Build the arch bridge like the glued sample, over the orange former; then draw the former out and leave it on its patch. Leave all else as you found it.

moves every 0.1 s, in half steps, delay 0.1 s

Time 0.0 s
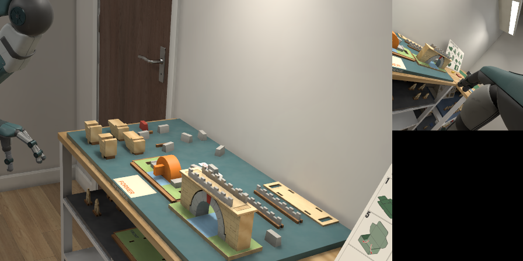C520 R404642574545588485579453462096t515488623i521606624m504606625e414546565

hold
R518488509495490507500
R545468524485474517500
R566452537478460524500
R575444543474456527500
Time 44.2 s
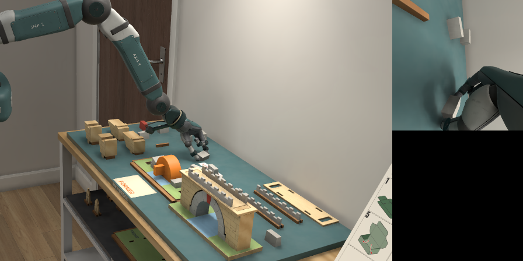C520 R521668668548582469553500585028t515516624i515575626m506543568e436550640

Ri500505500m500500505
hold
hold
hold
hold
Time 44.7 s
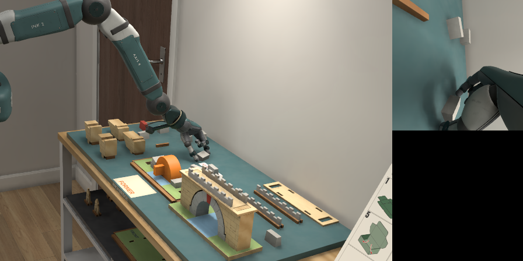C520 R521668668548582470553500585037t515511624i515582626m506543574e436550640

R504500499504506501500
R506498497509510503500t500507500i500496499
R504498497506508501500
Ri500495500
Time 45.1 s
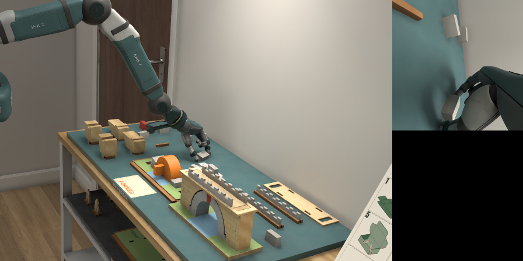C520 R522668668546584471557497582033t515514624i515580625m506543574e436551640

R500500500500500500500t500504500i500495500
Rt500503500i500495500
Rt500503500i500495500
Rt500503500i500496500
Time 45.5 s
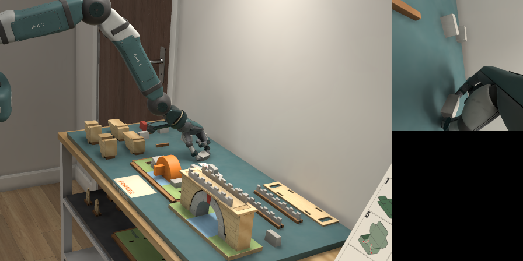C520 R522668668546584471557497582025t515519624i515575625m506543574e436551640

Rt500504500i500496500
Rt500499500i500499500
Rt500503500i500497500m500500499
Rm500500497
Rt501505499i501496499
R500498498i501495499m500500497
R495486495502502502500t500505499m500500497
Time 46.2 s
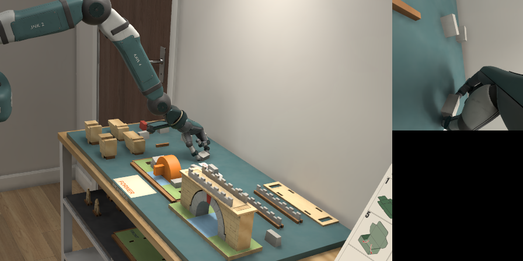C520 R522668668546584471557497582022t515520625i515572625m506543571e436551640

R488474488503504504500
R468468469505510507500
R448466450510516508500
R436466438512522510500
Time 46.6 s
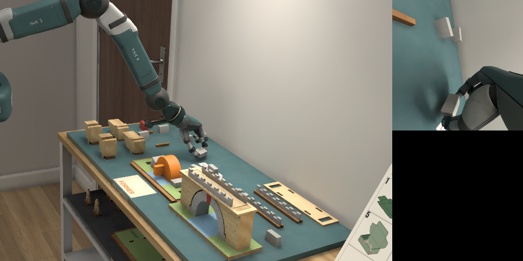C520 R519664666544585471559497581022t515521624i516572625m506544569e434544638

R433468433512524512500
R433468433513524514500
R433470433512524512500
R435474434510524512500
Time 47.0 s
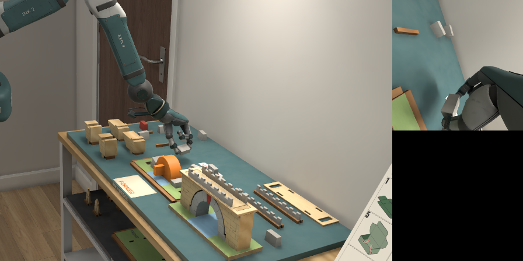C520 R503656652531591474573495568022t515521624i516572625m506543568e428530632

R442476439510522510500
R457484451508518509500
R469492465505514507500
R484504478
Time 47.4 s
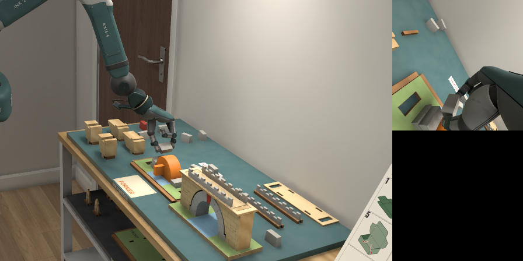C520 R490651640520595477583496555022t515521624i516572625m506543568e422521625

R496510489
R501510496
R502504498
R500500498500500500500
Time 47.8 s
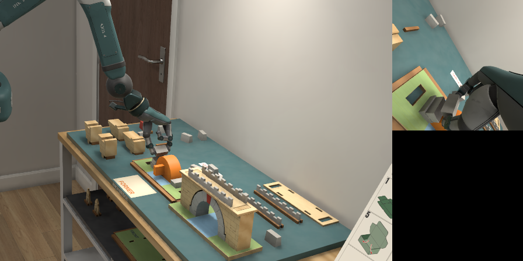C520 R488653637518596477585497552022t515521624i516572625m506543568e423521624

hold
Rt502504500
hold
R500502500
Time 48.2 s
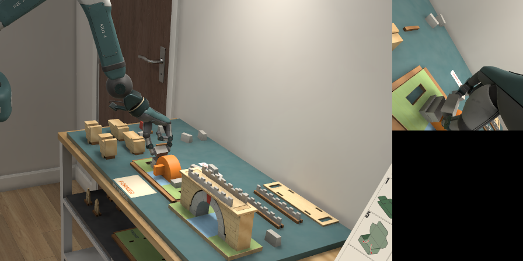C520 R488653637518596477585497552022t515520624i516572625m506543568e423521624

R502510498502504502500
R502516498505508505500t500505499
R502516498
R502512498
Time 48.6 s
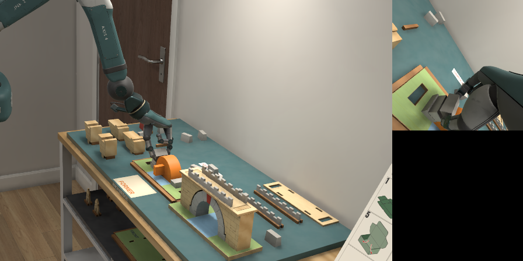C520 R488655636515596478587498549022t516521624i516572625m506543568e424522624

R502508498500502500500
R502508498
hold
hold
